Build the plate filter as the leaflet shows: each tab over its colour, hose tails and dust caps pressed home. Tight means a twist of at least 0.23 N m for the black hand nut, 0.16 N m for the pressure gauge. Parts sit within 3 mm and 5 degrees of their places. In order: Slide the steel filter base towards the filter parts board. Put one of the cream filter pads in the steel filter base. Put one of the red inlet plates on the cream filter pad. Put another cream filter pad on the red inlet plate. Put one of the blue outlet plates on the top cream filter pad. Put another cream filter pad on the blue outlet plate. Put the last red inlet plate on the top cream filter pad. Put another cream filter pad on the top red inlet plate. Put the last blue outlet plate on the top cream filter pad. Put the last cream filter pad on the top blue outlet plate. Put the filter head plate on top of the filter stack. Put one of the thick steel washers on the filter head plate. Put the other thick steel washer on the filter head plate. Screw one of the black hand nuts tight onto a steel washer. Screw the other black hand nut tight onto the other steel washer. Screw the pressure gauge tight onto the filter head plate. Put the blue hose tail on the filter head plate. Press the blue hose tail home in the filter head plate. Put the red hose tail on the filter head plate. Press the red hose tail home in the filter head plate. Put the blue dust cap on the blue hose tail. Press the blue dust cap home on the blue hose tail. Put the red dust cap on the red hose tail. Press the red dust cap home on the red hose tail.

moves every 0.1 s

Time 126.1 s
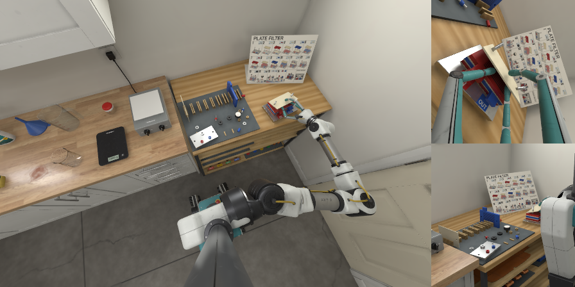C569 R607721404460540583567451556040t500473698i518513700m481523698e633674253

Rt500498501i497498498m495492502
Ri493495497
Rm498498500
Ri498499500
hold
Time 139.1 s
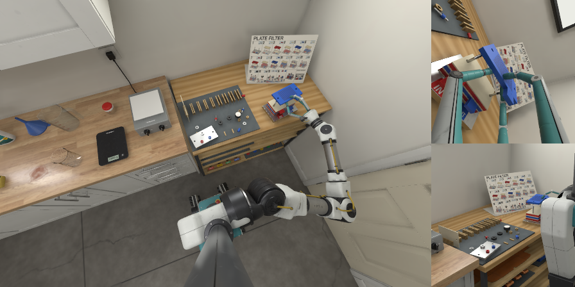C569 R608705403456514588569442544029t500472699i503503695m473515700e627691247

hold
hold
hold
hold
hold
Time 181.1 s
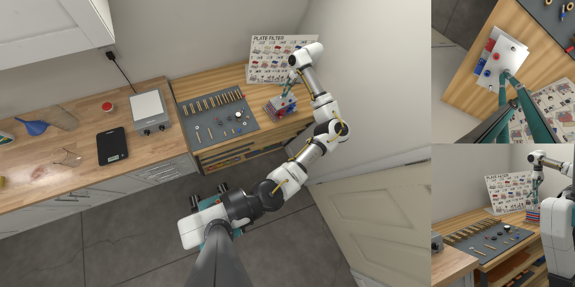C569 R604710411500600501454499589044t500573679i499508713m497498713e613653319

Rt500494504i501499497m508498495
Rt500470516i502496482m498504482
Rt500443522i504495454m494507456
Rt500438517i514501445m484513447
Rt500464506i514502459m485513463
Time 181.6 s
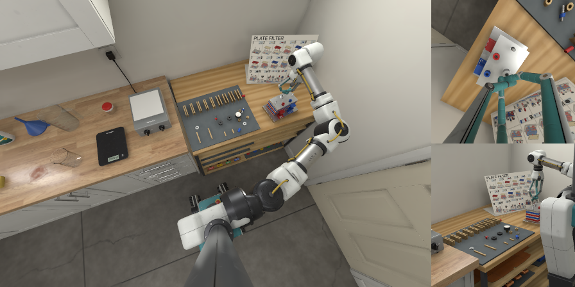C569 R603710411500600501454499589017t500531693i507502672m496496668e613653319

Rt500476506m492510483
Rt500490500i505503495m495505495
Ri502501495m498502494
R499497498i501500495
R499493498
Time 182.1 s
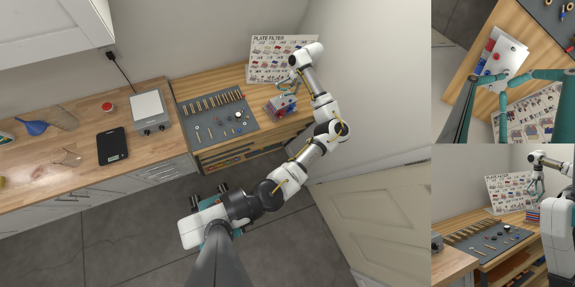C569 R603710411500600501454499589009t500501699i514508647m487508646e613653319

R497487497501499500500
R490477494501497500500
R479471488500493500500
R463473479500489500500
R448481471499485500500
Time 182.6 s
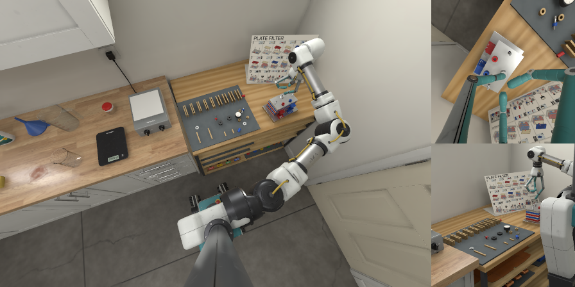C569 R598702409500600501449499586008t500501699i514508646m487508646e613652318

R437493463500483499500
R429504459499481500500
R425512457499481500500
R424517456499481501500
R425521457499481501500e500501501
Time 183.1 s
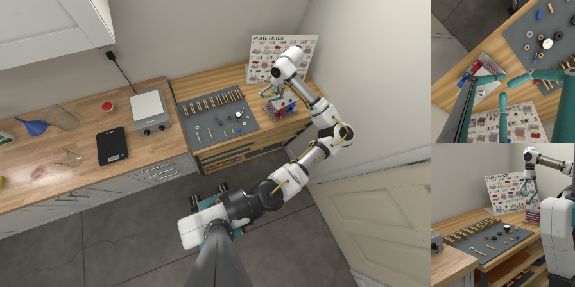C569 R573703395501600502430500571008t500501699i514508646m487508646e616653315

R427526458499482501500
R433533461499485501500
R440539465499488501500
R454538473499491501500
R467531481499494501500
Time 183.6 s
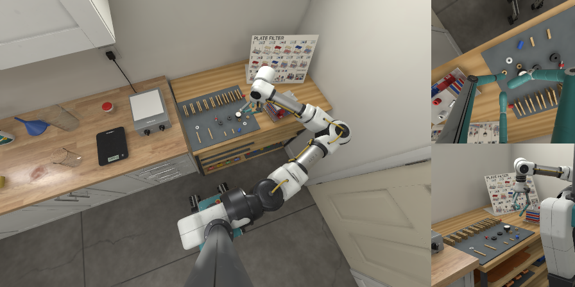C569 R548716381501600501417500556008t500501699i514508646m487508646e614655318

R481519489
R491510493
hold
R499500498
hold
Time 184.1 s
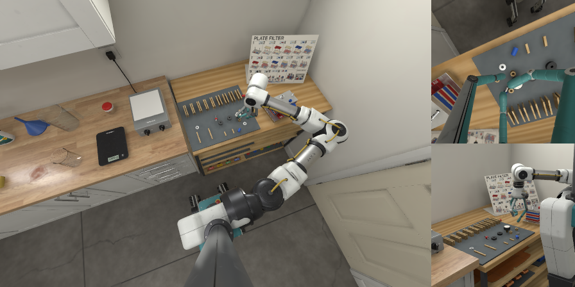C569 R543722378500600500416500554008t500501699i514508646m487508646e614656319

hold
hold
R500506499
R500515499
R500528498
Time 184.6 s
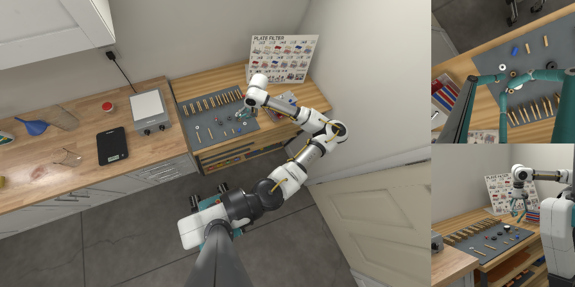C569 R543723378500600500416500554008t500501699i514508646m487508646e614657319

R500536499
R500537498
R500532499
R500522498
R500514498
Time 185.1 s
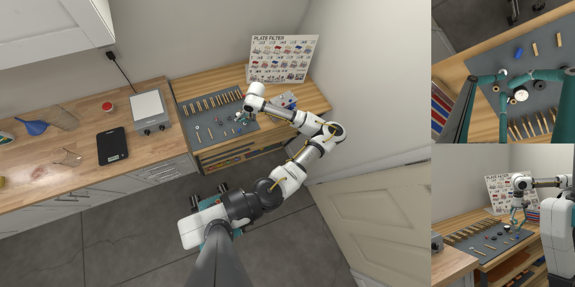C569 R544736378500600500416500554008t500501699i514508646m487508646e614660319

R499507499
hold
hold
hold
hold
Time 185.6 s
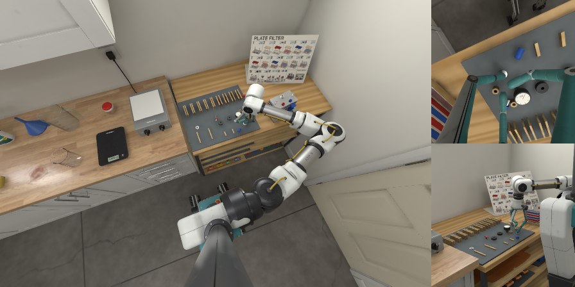C569 R544738378500600500416500554008t500501699i514508646m487508646e614660319

hold
R500500498
R500501498
R500502498
R499503499
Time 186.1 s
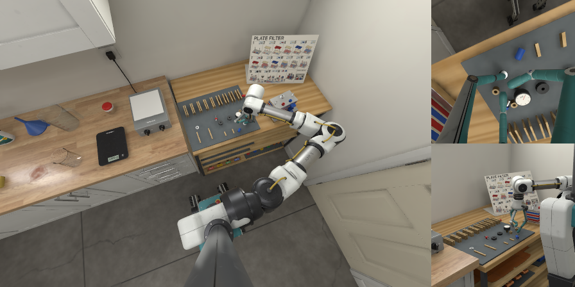C569 R544739378500600500416500554008t500501699i514508646m487508646e614660318

R499503498
R500503497
R501502495
R502502492t500499501
R502501490
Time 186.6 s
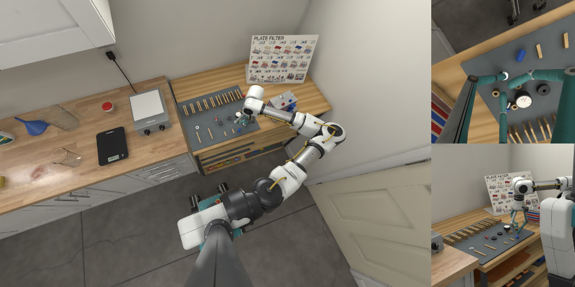C569 R544740378500600500416500554009t500502699i514508646m487508646e614661318

R503501489t500497502
R502500489t500495502
R502501491t500494502
R501501493
Rt500494502
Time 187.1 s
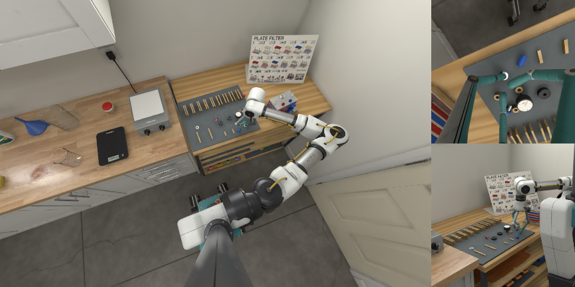C569 R545740375500600501416499554009t500502699i514508646m487508646e616660316

hold
Rt500494503
hold
hold
R500494498t500494502
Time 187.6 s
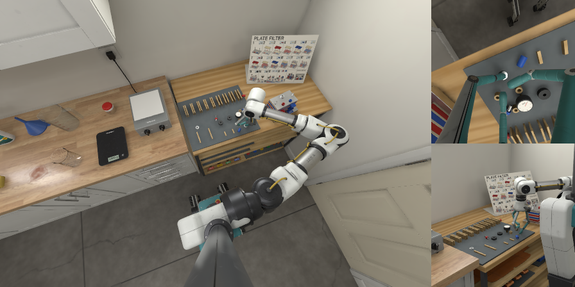C569 R545740374500600501416499554009t500501700i514508646m487508646e616660316

R500487498
R500480498
R500477498t500501500
R499481498t500504499
hold
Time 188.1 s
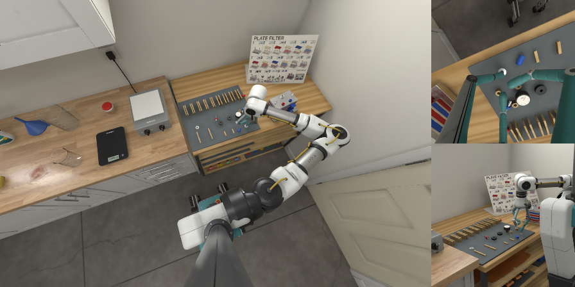C569 R545734374500600501416500554010t500497701i514508646m487508646e616659315

Rt500503499
hold
hold
Rt500499500i500500501m499500501
Rt500486504i505503515m494503515
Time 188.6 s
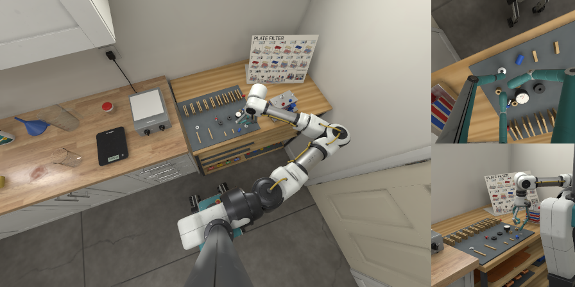C569 R545733374500600500416500554008t500500700i514508646m487508646e616659316

Rt500457508i525514541m475514541
Rt500427504i551530549m449530549
Rt500431497i559534532m441534532
Rt500460494
Rt500479493
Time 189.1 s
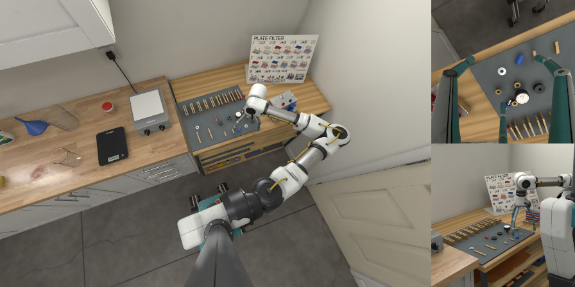C569 R545733374500600500416500554168t500414703i580546700m420546700e616659315

Rt500490496i504502499m497502499
Rm499501500
R500498499t500502500i498499500m502499500
R500495499t500509500i493496500m508496500
R500490499500501500500t500512500i490494500m510494500
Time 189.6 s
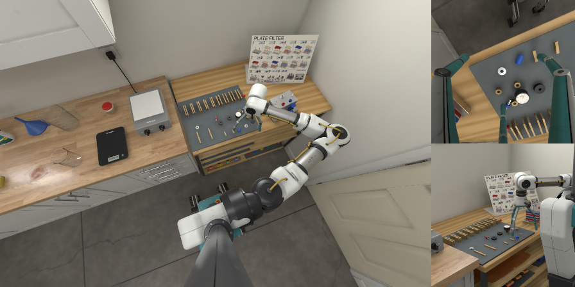C569 R545733374500600500416500554170t500409700i579546700m421546700e616659315

R500482499500505500500t500511500i490495500m510494500
R499475499500512500500t500512500i490495500m510494500
R499473499500523500500t500512500i490494500m510494500
R500477499499533500500t500511500i491494500m510494500
R500488499499542499500t500512500i490494500m510494500
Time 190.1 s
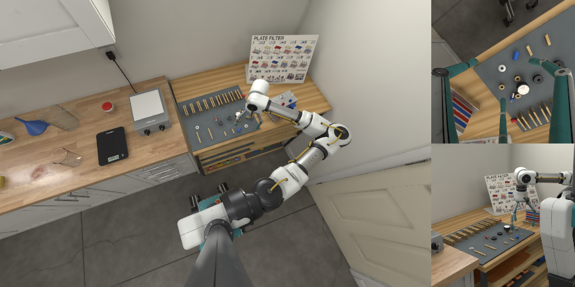C569 R545725374500600500428500569130t500429700i562536700m438535700e616657316

R501498499499545499500t500512500i490494500m510494500
R500504499500539499500t500511500i490494500m510494500
R500505499500529500500t500512500i490494500m510494500
R500503498500517500500t500512500i490494500m510494500
Rt500512500i490494500m510494500
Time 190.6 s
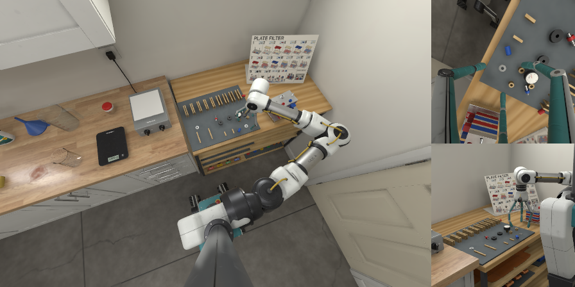C569 R546726374500600499467501595091t500450700i546526700m455526700e616658316

Rt500512490i490494497m511494494
Rt500512479i489494487m511494484
Rt500512470i490494476m510494473
Rt500511480i490495473m509495476
Rt500510491i492495483m508496486
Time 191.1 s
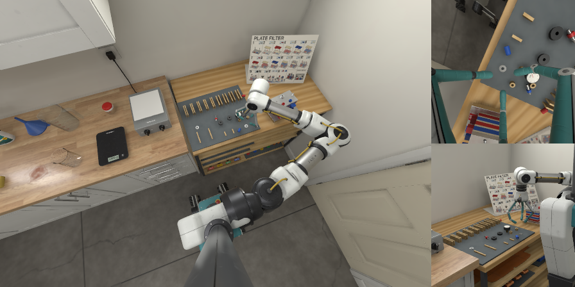C569 R546726374500600499470501595047t500471669i527515675m474515672e616658316

Rt500503498i493496492m502499495
Rt500503500i498499499m502499499
Rt500502499i499500499m502499499
Rt500506498i496498498m506496498
Rt500501500i499499500m501499500
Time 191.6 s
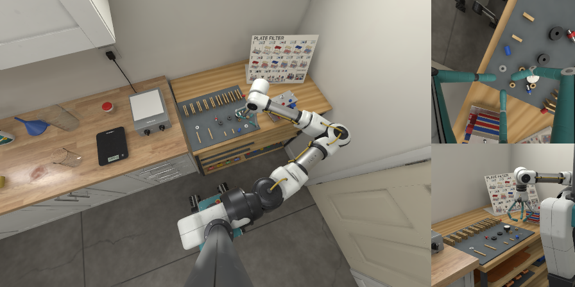C569 R546726374500600499470501595033t500479667i520512667m480512667e616658316

R499500499t500499501m500500501
R499507499
R499518498501500500500t500499500
R499535498e502504497
R500548497
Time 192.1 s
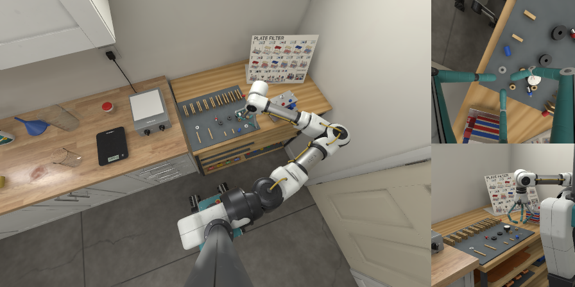C569 R546731374500600500470501595033t500477667i520511667m480511668e616659316

R500550497
R500544498
R500531498
R500519498
hold
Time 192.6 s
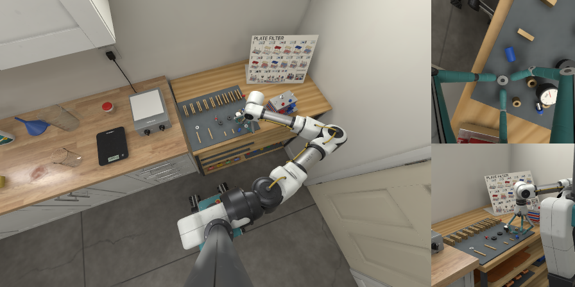C569 R546746374500600499470501595033t500477667i520511667m480511668e616662316

hold
R499500499
hold
hold
hold
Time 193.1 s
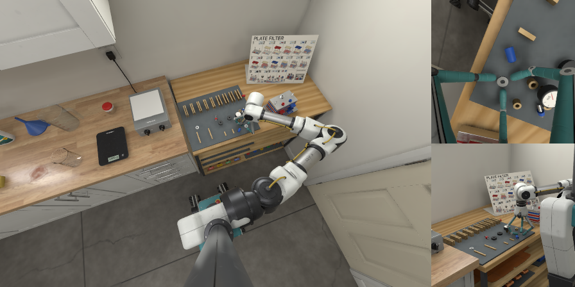C569 R546748374500600500470500595033t500477667i520511667m480511668e616662316

hold
R499499499
R499500499
R499501499
R500502499
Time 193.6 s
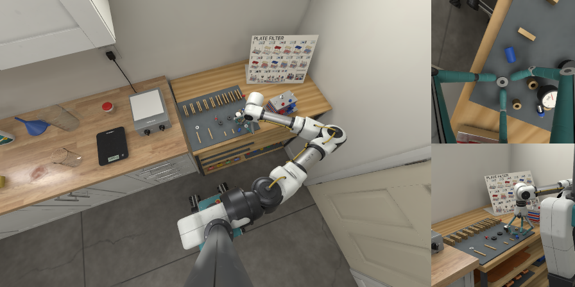C569 R545748374500600500470500595033t500477667i520511667m480511668e616662316

hold
hold
Rt500499501
hold
hold
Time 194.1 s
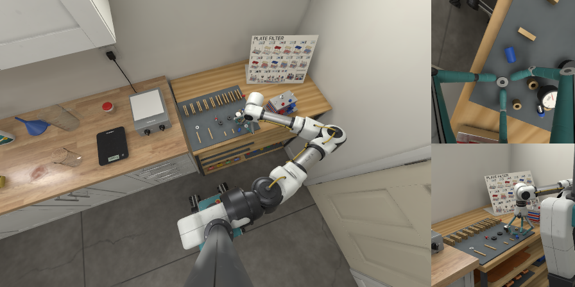C569 R546748374500600500470500595033t500478667i520511667m480511668e616662316

Rt500504501i495498500m504498500
hold
Rt500504501i496498500m504497500
R499500499t500504501i496497500m504497500
Rt500504501i496497500m504498500
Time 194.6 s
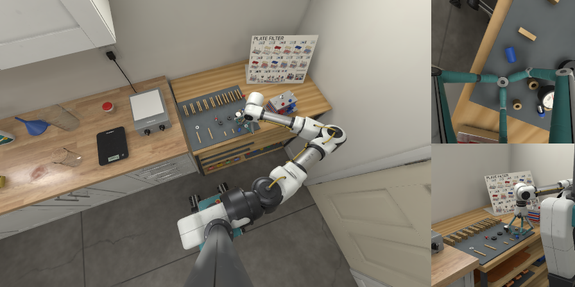C569 R546748374500600500470500595021t500483667i515509667m485508667e616662317

Rt500504501i496498500m504498500
Rt500500499i499499499m502499499
Rt500502498i496498497m505497497
Rt500503498
hold
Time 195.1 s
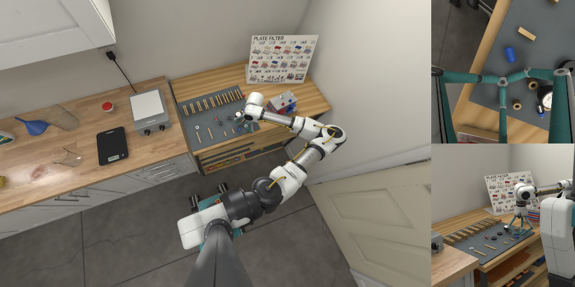C569 R546749374500600500470500595018t500485666i513507667m486507667e616662316

hold
R500499498t500502499m505498498
R500496498
R500490499
R500480499
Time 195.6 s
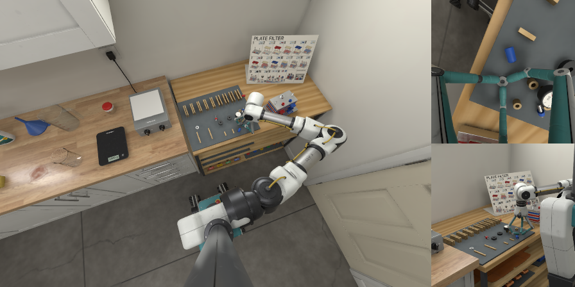C569 R546748374500600500470500595017t500485666i513507667m487507667e616662316

R503461501501501500500t500503499i495498498
R507445503i494497497m505497497
R517436509t500504498
R528436515500502500500
R543445524
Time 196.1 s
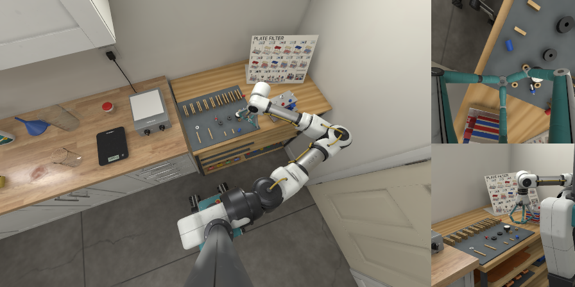C569 R549732376500600501471499596017t500485666i513507667m487507667e618658314

R555454531499504500500
R564462536499504500500
R568467539500504500500
R571469540500504500500
R572471540501504499500
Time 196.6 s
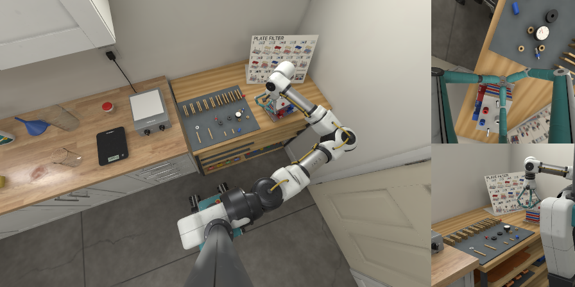C569 R573714390499600500476500597017t500485666i513507667m487507667e619655311

R572474540500505499500e493495511
R573479540501505499500
R573485541501505499500
R573492540501505499500
R568502538501505499500
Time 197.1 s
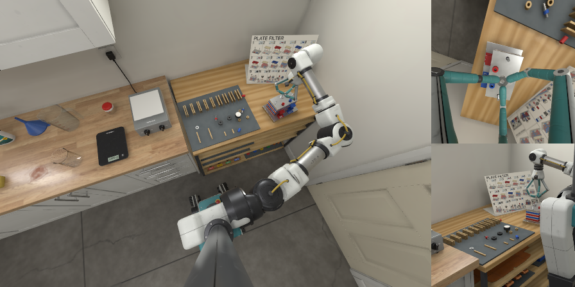C569 R602707407499600500482500598017t500485666i513507667m487507667e615654317

R561511533501505498500
R545520524
R529525515501502498500
R514523507
R505518502
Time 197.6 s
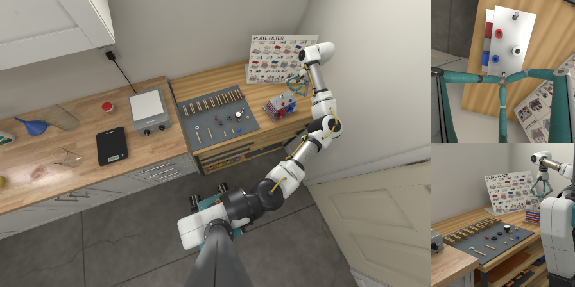C569 R619714416499600500486500599017t500485666i513507667m487507667e608655324

hold
hold
hold
R499499498
hold
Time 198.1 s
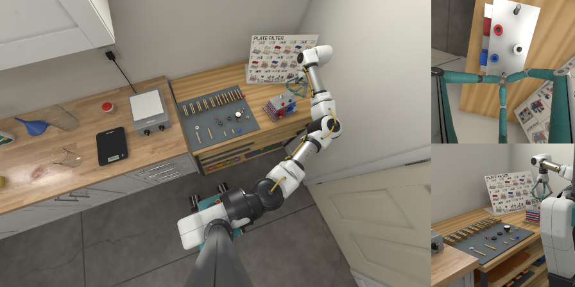C569 R619717417500600500486500599017t500485666i513507667m487507667e608656324

hold
hold
hold
R498499499
R497500500
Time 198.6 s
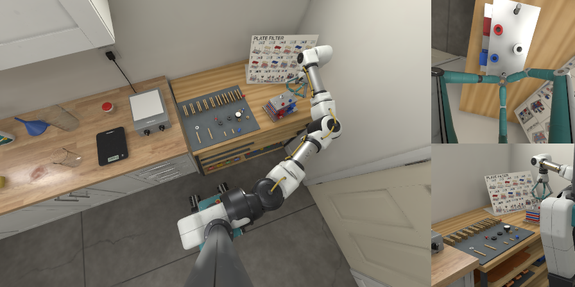C569 R619717417500600500486500599017t500485666i513507667m487507667e608656324

R496502500
R497503500
R498504499
R499505499
R499506498
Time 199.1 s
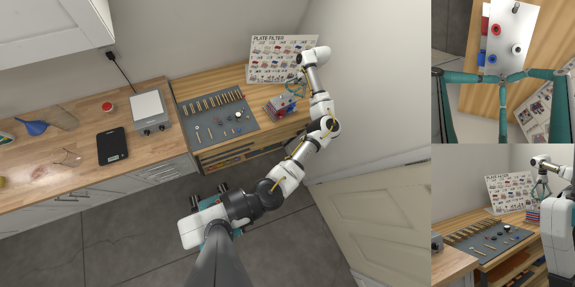C569 R619718417500600500486500599017t500485666i513507667m487507667e608657325

R499507498
R499506498
R499506498t500505497i495496498m505497498
R499506498
R499506498
